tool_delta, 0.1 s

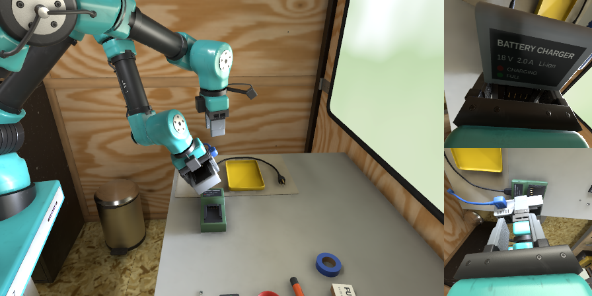R -18 320 722, 2 100 8, 29 7 -95, 39. L -55 466 713, 46 87 17, 84 -48 23, 75. Camera 611, 0 47 88, 100 0 0

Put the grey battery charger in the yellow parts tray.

R487545476501514500500 L511513506504499502490
